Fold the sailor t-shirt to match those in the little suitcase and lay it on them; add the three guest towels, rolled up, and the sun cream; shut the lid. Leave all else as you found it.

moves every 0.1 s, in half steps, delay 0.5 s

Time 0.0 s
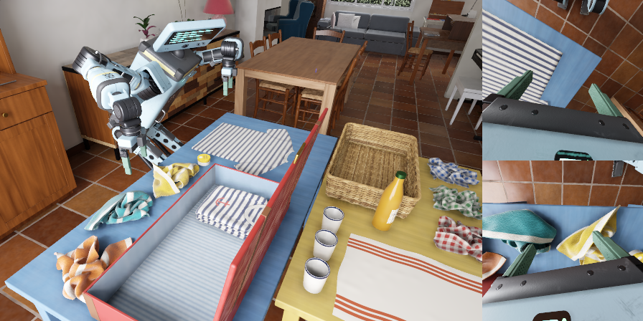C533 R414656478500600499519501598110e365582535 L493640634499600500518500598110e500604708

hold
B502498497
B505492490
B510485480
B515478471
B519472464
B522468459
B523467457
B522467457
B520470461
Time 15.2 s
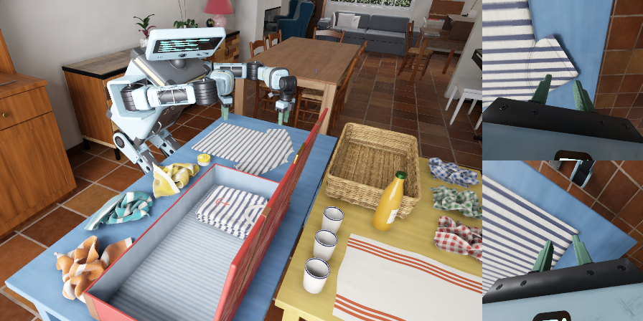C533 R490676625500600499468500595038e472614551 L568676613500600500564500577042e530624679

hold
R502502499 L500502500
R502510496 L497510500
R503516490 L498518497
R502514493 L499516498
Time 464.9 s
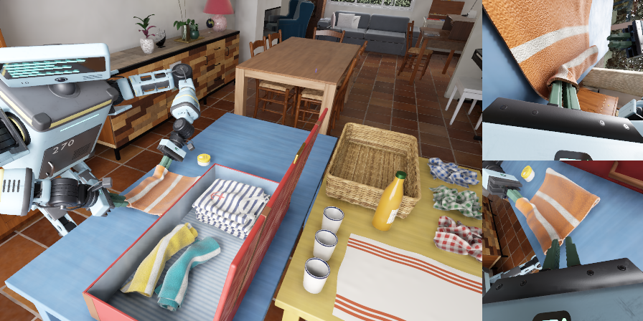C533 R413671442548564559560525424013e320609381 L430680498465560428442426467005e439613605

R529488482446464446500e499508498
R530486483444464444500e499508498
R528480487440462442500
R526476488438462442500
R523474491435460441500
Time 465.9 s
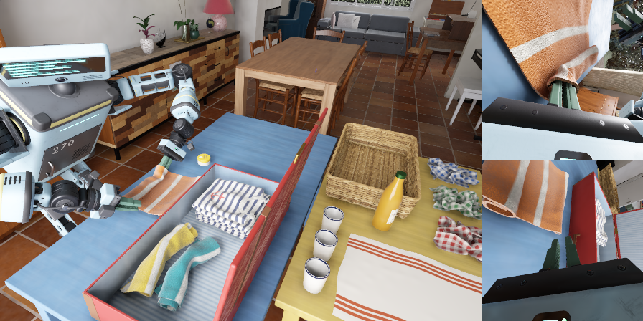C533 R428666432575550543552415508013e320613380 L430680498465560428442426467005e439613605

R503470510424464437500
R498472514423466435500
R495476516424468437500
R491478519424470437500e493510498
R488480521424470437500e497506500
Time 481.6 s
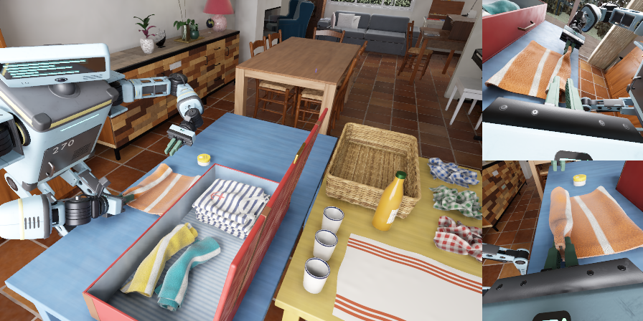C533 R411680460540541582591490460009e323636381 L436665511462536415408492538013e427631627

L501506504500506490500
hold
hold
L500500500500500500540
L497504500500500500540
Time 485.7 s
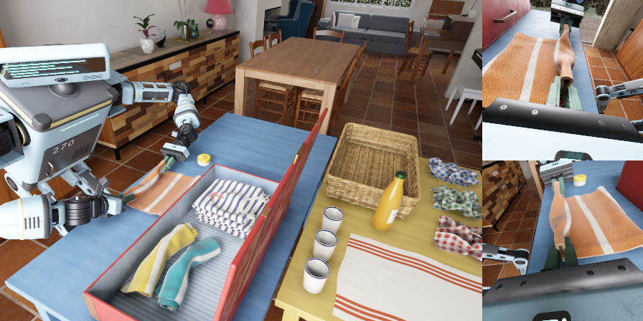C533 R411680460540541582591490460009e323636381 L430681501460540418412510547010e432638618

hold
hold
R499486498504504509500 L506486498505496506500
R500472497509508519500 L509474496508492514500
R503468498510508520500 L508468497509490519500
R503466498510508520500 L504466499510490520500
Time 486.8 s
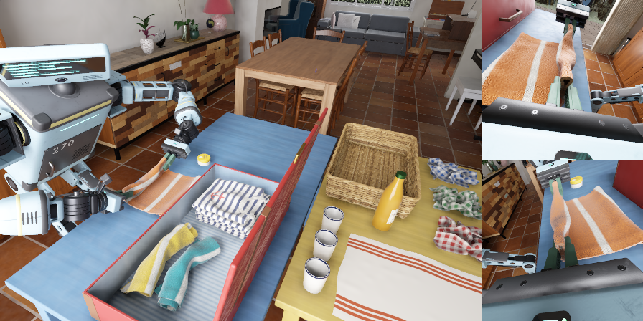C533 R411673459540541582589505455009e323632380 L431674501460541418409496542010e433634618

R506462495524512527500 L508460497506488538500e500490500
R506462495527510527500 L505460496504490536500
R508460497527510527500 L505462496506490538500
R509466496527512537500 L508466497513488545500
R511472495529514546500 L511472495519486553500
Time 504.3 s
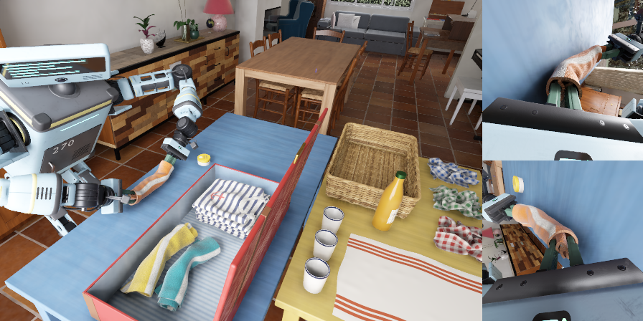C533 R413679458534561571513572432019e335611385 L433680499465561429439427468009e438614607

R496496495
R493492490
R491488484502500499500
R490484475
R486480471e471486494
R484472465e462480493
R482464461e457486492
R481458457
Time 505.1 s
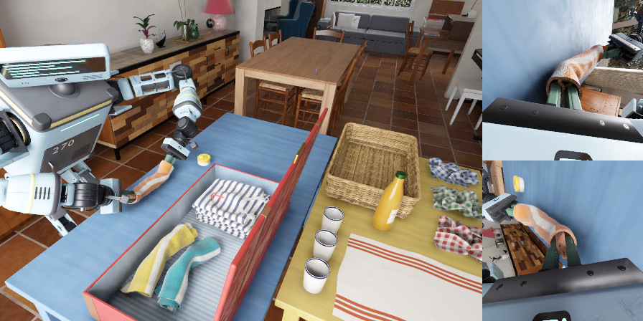C533 R413678458534561571512572432014e334611385 L433680499465561429439427468009e438614607

R482460461
R489476478 L500500500502498499500
hold
hold
R500500500 L500500500
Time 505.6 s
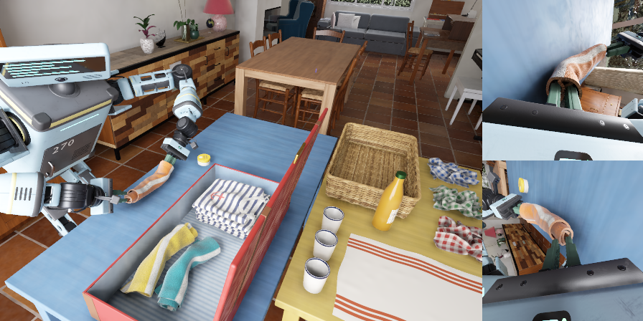C533 R408670448534561572512573433013e322608382 L433680499465561429439427468009e438614607

hold
R500498500498496497540
R502490503487478485540e507506500
R503482508477458472540e516506501
R503478508474448467540
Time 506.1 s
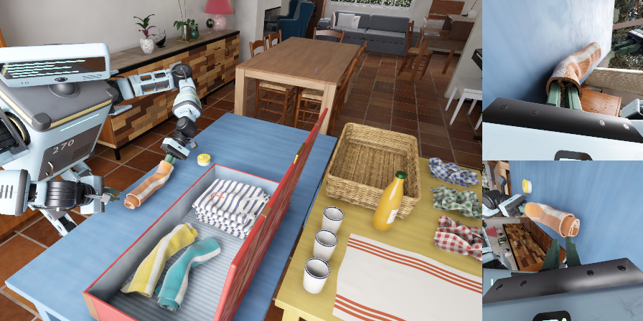C533 R406666444534561572512573433013e319607381 L433680499465561429439428467009e438613607

R505476506472444466540
R506476508472444466535
R505478511475444466500
R507486517476444468500e537486513
R512492523479442468500e547488517
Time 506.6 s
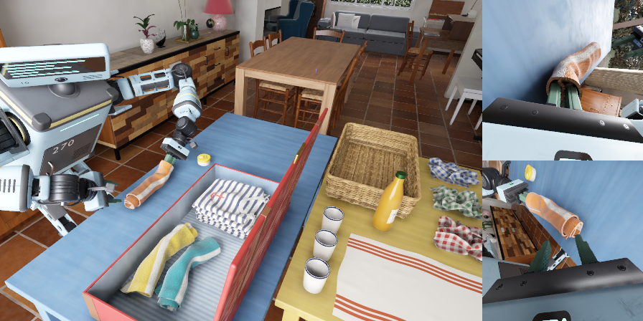C533 R407663445528565571537561430055e321608382 L433680499465561429439428467009e438613606

R516494528479442468500e549490519
R516498528480442470500e550492521
R514496529482440471500e548492522
R514496529483438470500e547494523
R514496529483438470500e546492526
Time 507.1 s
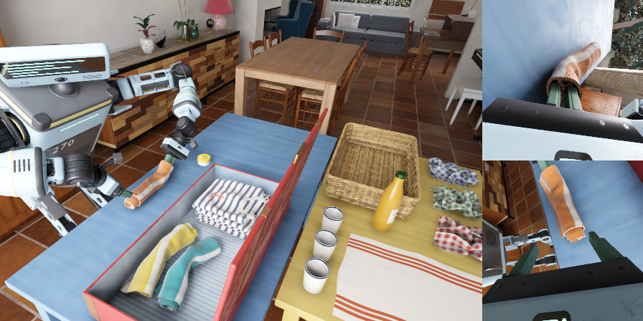C533 R409658449512576564588522457097e332605385 L433680499465561429439428467009e438613606

R516494528484438472500
R516496528486438473500
R514496527486438473500
R513496528487436475500e538494529
R513498528488436477500e538490532
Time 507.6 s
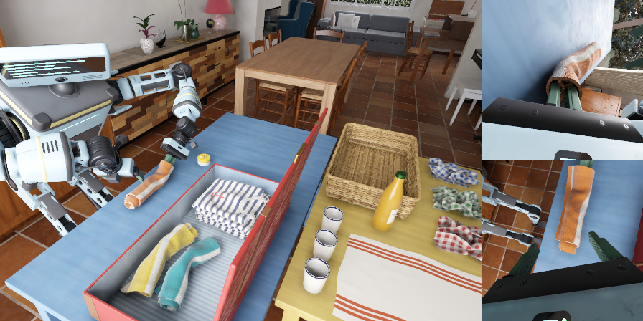C533 R413657457501585553599491511097e345603392 L433680499465561429439428467009e438613606

R513502525488436477500
R512506523488436477500
R512508523489434478500
R513508525489434481500
R512510526489432481500e531500532
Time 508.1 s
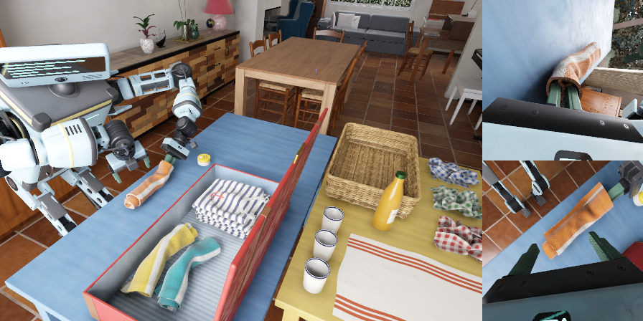C533 R416656464495591541574476562097e355602398 L433680499465561429439428467009e438613606

R510508525490432483500e530496535
R512508523489434485500e525498531
R512508523489434485500e526500533
R510508525489432485500e525504531
R511510522489430485500e524506530
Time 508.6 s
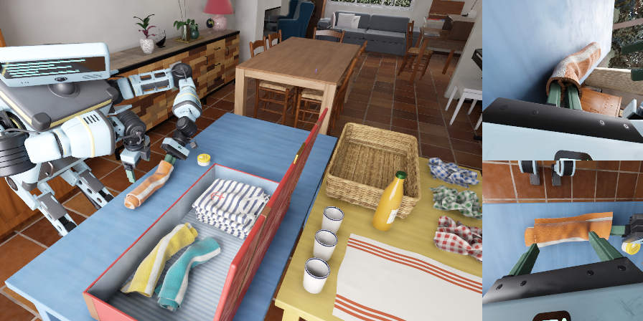C533 R420657471493596527518475595097e364603406 L433680499465561429439428467009e438613606

R509516516489430488500e518504524
R505520511490432490500e515504521
R503524508489432491500
R503526508490436493500
R502538506494460495500
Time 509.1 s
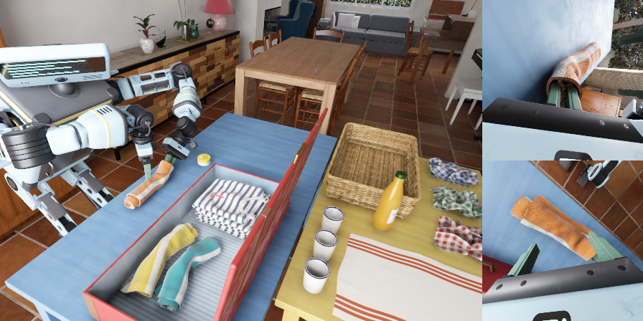C533 R423660478495599511448488585097e373603417 L433680499465561429439428467009e438613606

R501548502
R499552498
R499552498e504522499
R500546500e505516504
R500540500
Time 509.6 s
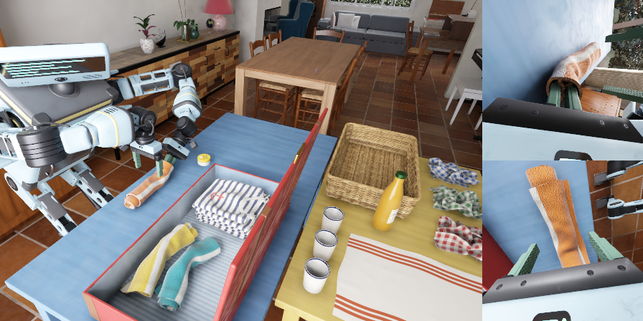C533 R424666481500600500411500546097e376605421 L433680499465561429439428467009e438613606

R500530500
R500522500
R501510502
hold
R500500500
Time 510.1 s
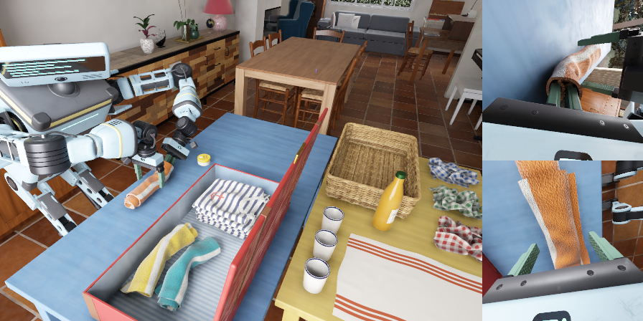C533 R424679480500600500410500544097e378612421 L433679499465561429439428467009e438613606

hold
R499500498500500500460
R499502498501498502460
R499502498501498502460
R500502500500500500460
R500500500500500500490
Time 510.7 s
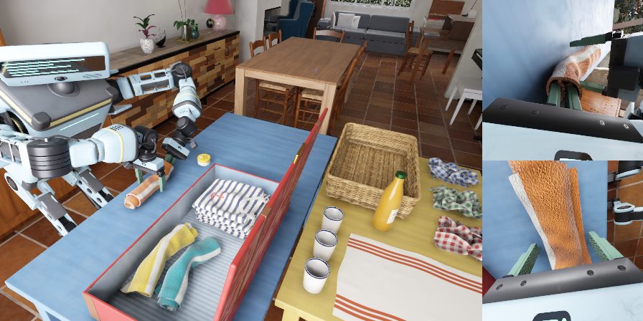C533 R424683481500600500410500544097e378614421 L433680499465561429439428467009e438613606

R500500500500500500490
R500500500500500500490
R500500500500500500490
R500500500500500500490
R500502500500500500490
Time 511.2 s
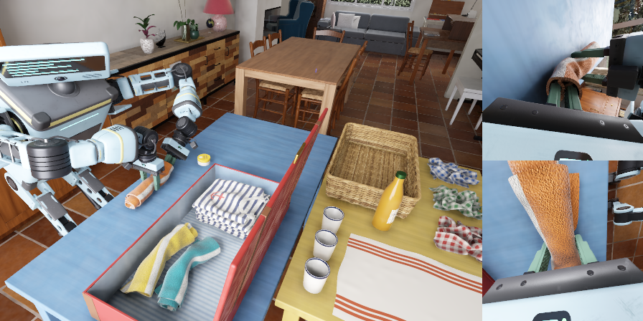C533 R424684480500600500410500543050e378615421 L433680499465561429439428467009e438613606

R500502500500500500490
R500502500500500500490
hold
hold
hold
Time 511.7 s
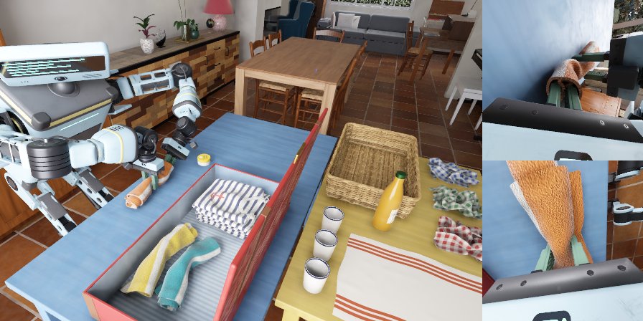C533 R424684480500600500410500543025e378615421 L433680499465561429439428467009e438613606

L501500502500500500510
R499502498500500500507 L501500502500500500507
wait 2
R500502500 L501498502
L502498503
L505496506
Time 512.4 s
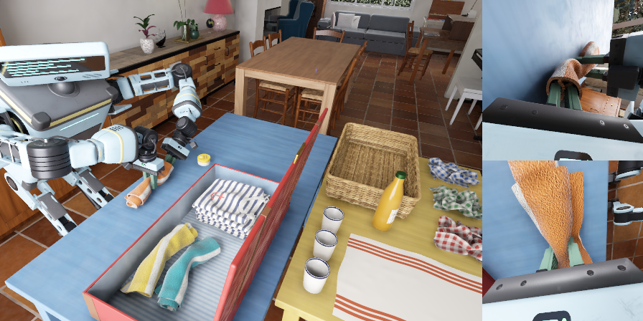C533 R424684480500600500410500543019e378615421 L433680499465561429439427468017e438613606

L505492511
L509486519
L513480525
L516472533
L520466537
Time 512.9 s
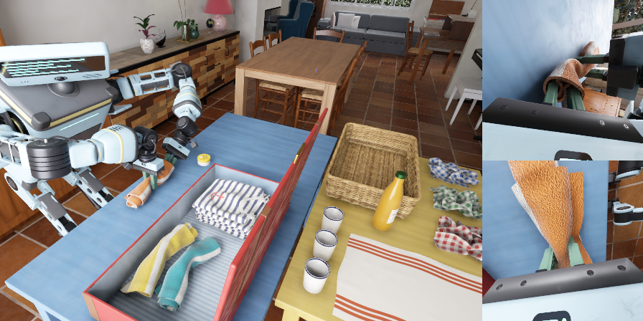C533 R424684480500600500410500543020e378615421 L433679500465561429439428467017e438613607

L520460537
L521454539
L515462531
L506482515
hold
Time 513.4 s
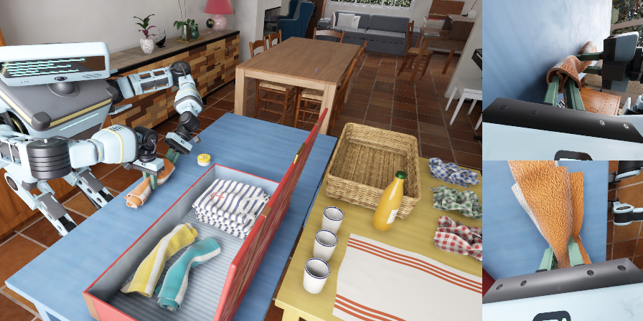C533 R424684480500600500410500543020e378615421 L436675505465561429439428467016e435612613

hold
hold
hold
hold
L506494501497516482540
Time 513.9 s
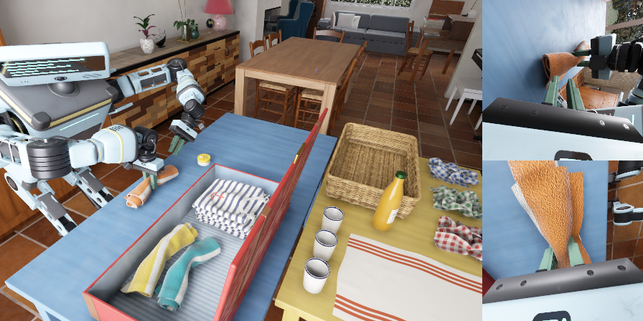C533 R424684480500600500410500543020e378615421 L440665514465561429439427467016e430610621

L510488503497534465540
L510484503496540461540
L510484503496540461540
L508486504496540461529
L511486505496540461500
L515488507496542461500
L517492510497542462500e505508494
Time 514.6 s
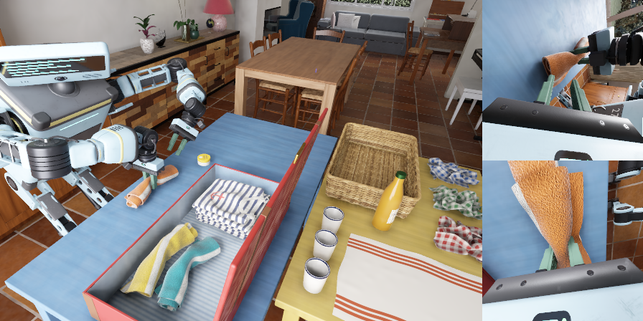C533 R424684480500600500410500543020e378615421 L441664514465565432427436477039e431609620

L519496513498542464500
L525500517498542464500
L526500516497542462500
L525500517498542464500
L525500517501542464500
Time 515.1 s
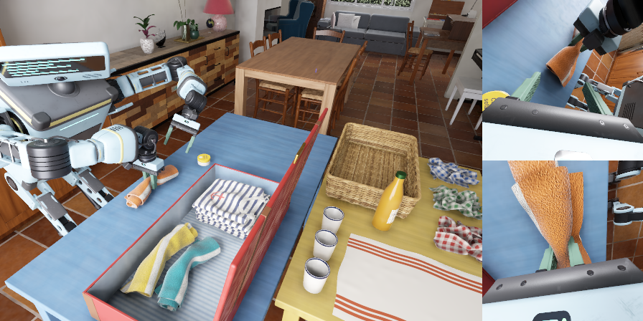C533 R424684480500600500410500543020e378615421 L444660516468577444405471516082e433608616

L526500516501542464500
L526500516501542464500
L525500517503544463500e499490496
L525500517506544464500e497488500
L525500517506544464500e497492502
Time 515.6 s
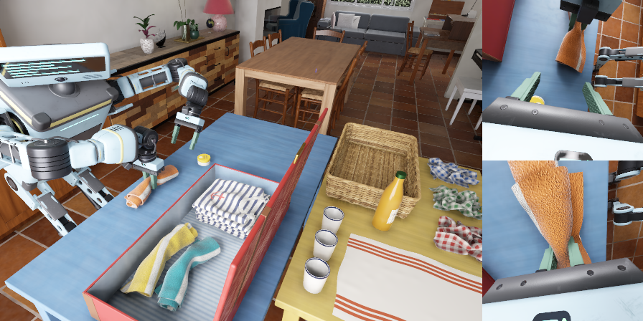C533 R424684480500600500410500543020e378615420 L450660520475585454413501549082e433608615

L525502514507544465500e498496501
L525504514507542465500e498498501
L520510510508542464500e498496501
L516516508511542465500
L515520507512542466500
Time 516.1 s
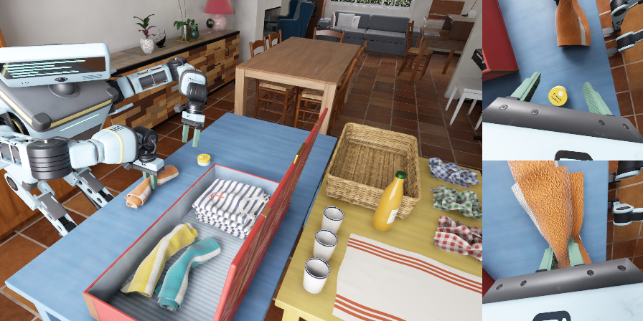C533 R424684480500600500410500543020e378615420 L458660525490593465449525582082e433606615

L515522507514540465500
L515520507516540464500
L515520507517540465500
L515520507518540467500
L515518507518536467500
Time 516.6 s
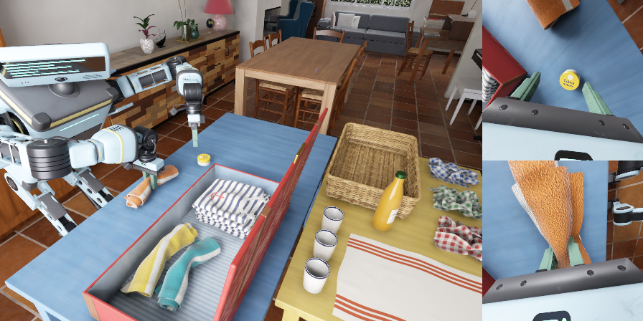C533 R424684480500600500410500543020e378615420 L463662528508596473491528596082e433605615

L508510504512520479500
hold
L500500500
L500500500500500500500
hold
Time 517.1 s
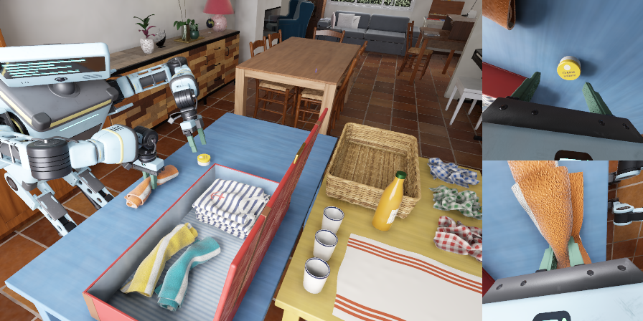C533 R424684480500600500410500543020e378615420 L467667530530593480535508593082e433607615

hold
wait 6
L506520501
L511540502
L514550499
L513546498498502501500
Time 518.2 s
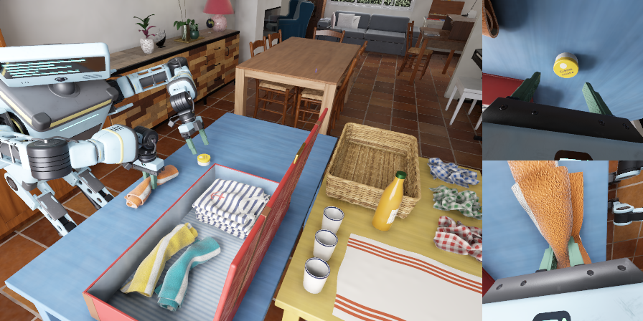C533 R424684480500600500410500543020e378615420 L468669530537591482544500590082e433607615

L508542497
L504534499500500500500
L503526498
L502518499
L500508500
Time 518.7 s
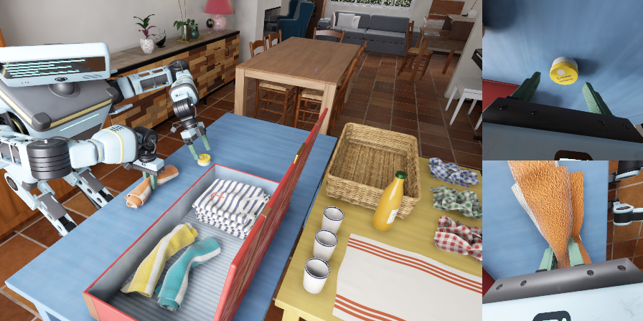C533 R424684480500600500410500543020e378615420 L470677530537591482544500590082e434610614

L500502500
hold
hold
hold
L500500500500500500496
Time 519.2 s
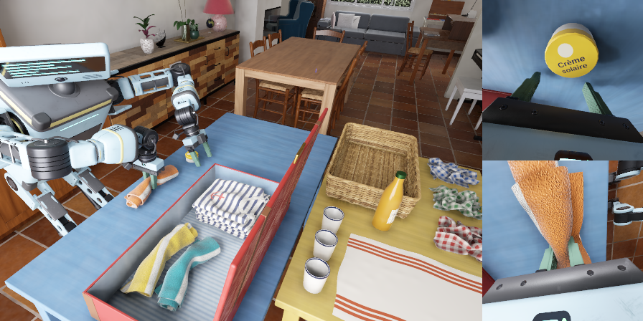C533 R424684480500600500410500543020e378615420 L471684530536591482544500590082e436614612

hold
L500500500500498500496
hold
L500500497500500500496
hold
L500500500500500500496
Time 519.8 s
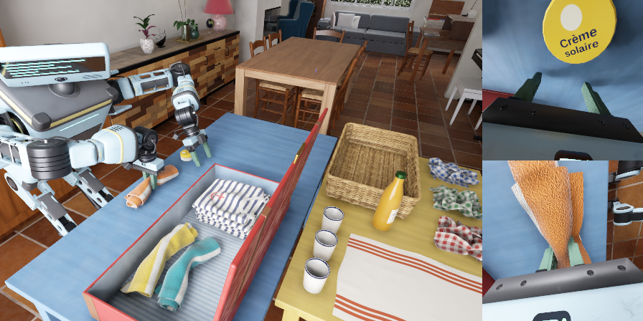C533 R424684480500600500410500543020e378615420 L471684530536591482544500590078e436614612

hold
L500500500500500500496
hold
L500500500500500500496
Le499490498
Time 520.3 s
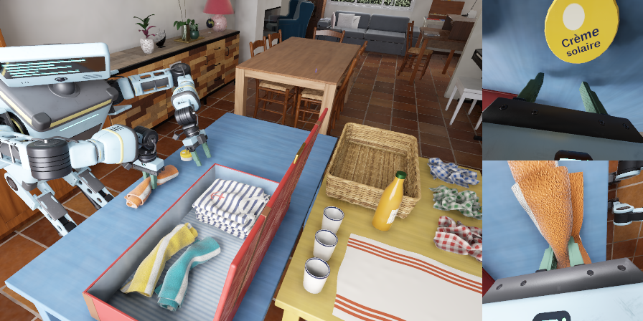C533 R424684480500600500410500543020e378615420 L471684530537591482544500590066e436614612

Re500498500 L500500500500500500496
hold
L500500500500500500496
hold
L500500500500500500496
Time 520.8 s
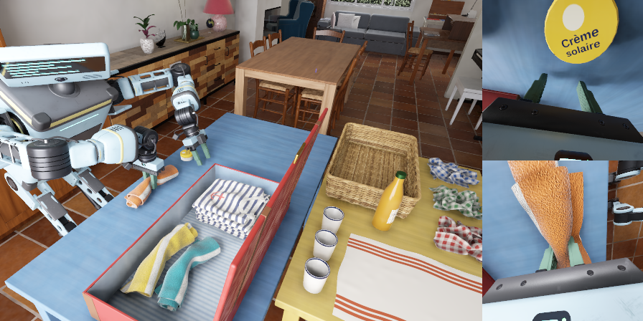C533 R424684480500600500410500543020e378615420 L471684530537591482544500590058e436614612

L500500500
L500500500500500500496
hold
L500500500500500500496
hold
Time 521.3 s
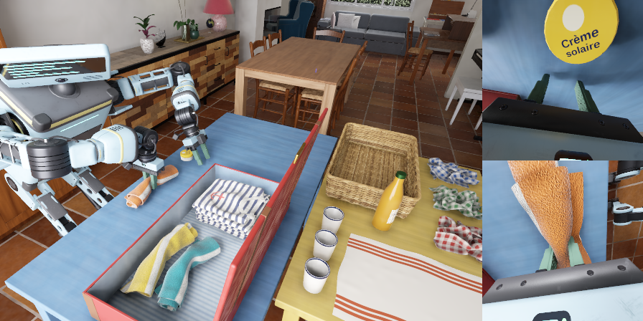C533 R424684480500600500410500543020e378615421 L471684530537591482544500590046e436612612

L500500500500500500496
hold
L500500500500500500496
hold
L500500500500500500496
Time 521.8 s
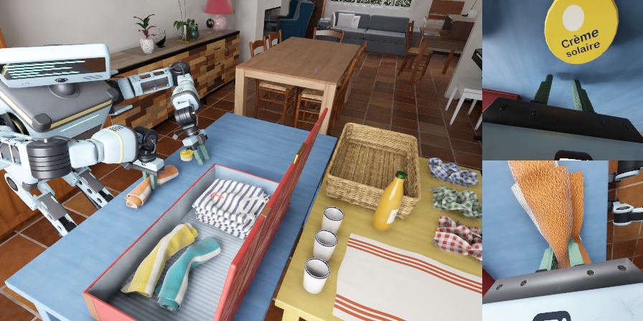C533 R424684480500600500410500543020e378615421 L471684530537591482544500590038e436612612

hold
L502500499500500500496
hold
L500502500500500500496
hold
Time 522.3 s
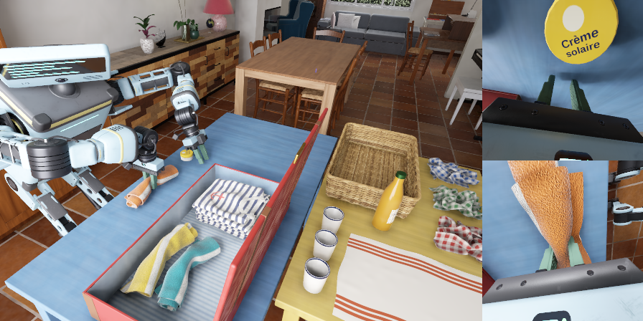C533 R424684480500600500410500543020e378615421 L471684530537591482544500590026e436612612

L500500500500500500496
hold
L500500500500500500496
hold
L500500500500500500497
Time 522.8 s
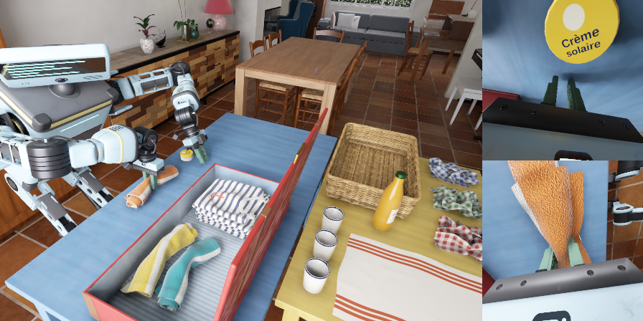C533 R424684480500600500410500543020e378615421 L471685530537591482544500590018e436613612

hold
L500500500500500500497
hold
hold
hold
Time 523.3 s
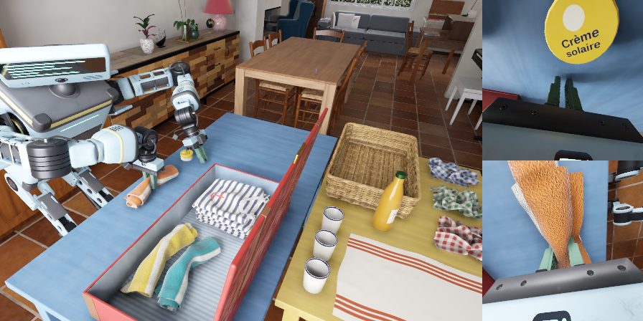C533 R424684480500600500410500543020e378615421 L471684530537591482544500590005e436613612

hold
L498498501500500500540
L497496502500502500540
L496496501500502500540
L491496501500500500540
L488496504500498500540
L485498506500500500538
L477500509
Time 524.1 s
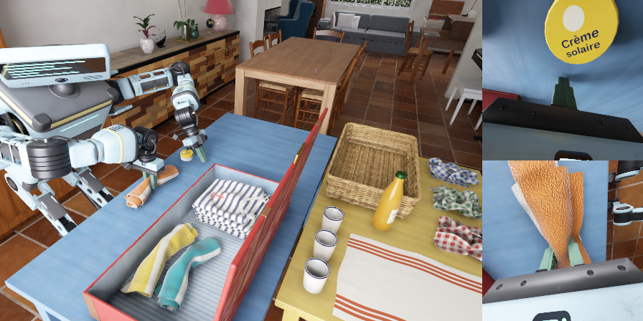C533 R424684480500600500410500543020e378615421 L471684530537591482544500590002e436613612

L471500514
L463500517
L457502522
L455504523
L457504522
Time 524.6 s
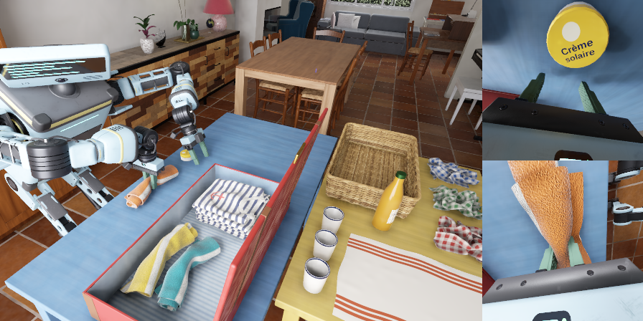C533 R424684480500600500410500543020e378615421 L468683531537591482544500590074e435612614

L463506517
L472506513
L486504508
hold
hold
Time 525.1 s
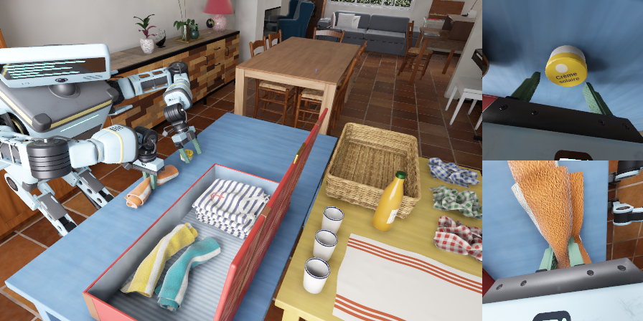C533 R424684480500600500410500543020e378615421 L458684536537591482544500590083e431614620

L500500500
hold
L500500500500500500496
L500498497
L502498496500498500496e504492492
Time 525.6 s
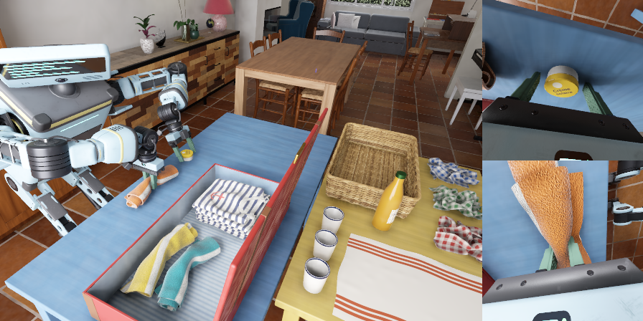C533 R424684480500600500410500543020e378615421 L451685539537591482544500590083e429616623

Le503488490
L502502499500500500496
hold
L500498500500500500496
hold
L500500500500500500496
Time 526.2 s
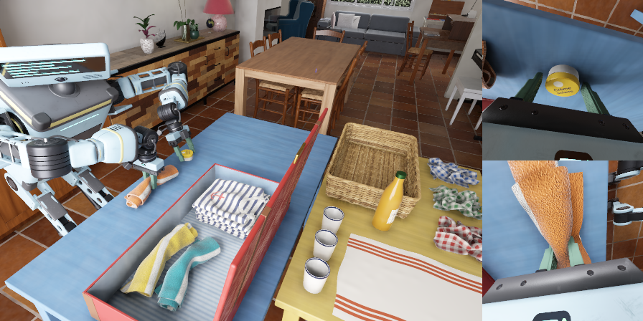C533 R424684480500600500410500543020e378615421 L452684538537591482543500590075e430614622

hold
L500500500500500500496
hold
L500500500500500500496
hold
